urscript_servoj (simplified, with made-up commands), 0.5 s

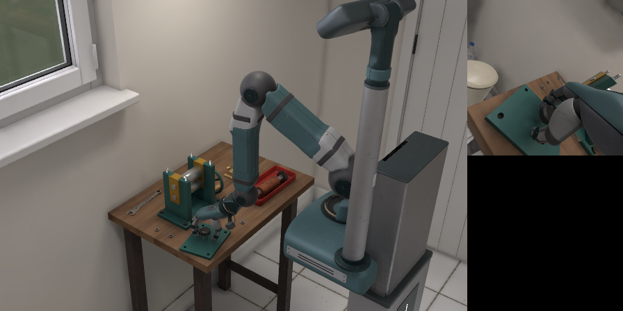R joints -12 48 133 -44 -4, 488 107 30, 11 -2 -99, 96 27 10, 40, tips 15 20 124, 24 75 125, 7 76 125. Torso joints 658. Base. Camera -555 1240 1266, 54 -66 -52, -77 -64 0
servoj([-0.2167, 0.8342, 2.3247, -0.7664, -0.0706])
rq_move(148)
set_thumb([0.015, 0.020, 0.124])
set_index([0.024, 0.075, 0.125])
set_middle([0.007, 0.076, 0.125])
set_torso([0.658])
set_base([0.000, 0.000, 0.0000])

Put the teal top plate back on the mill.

rq_move(220)
set_thumb([0.015, 0.034, 0.124])
set_index([0.024, 0.061, 0.126])
set_middle([0.007, 0.061, 0.126])
set_base([0.000, 0.000, 0.0003])
